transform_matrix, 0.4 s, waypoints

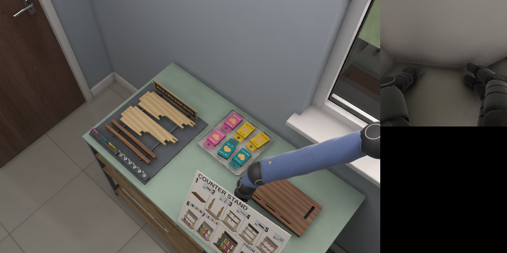R 604 306 39, -46 54 -70, -77 -64 0, 100, tips 0 -62 176, 15 60 178, -15 60 178. Base. Camera 213 510 1620, 51 -14 -85, -33 -94 -4
matrix: 0.450 -0.766 -0.459 0.604 -0.541 -0.642 0.543 0.306 -0.711 0.004 -0.704 0.039; gripper: 0.100; thumb: 0.000 -0.062 0.176; index: 0.015 0.060 0.178; middle: -0.015 0.060 0.178
base: 0.000 0.000 0.000

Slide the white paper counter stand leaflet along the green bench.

matrix: 0.444 -0.772 -0.455 0.600 -0.544 -0.636 0.548 0.316 -0.712 0.004 -0.702 0.039; gripper: 0.101; index: 0.015 0.061 0.178; middle: -0.015 0.061 0.178
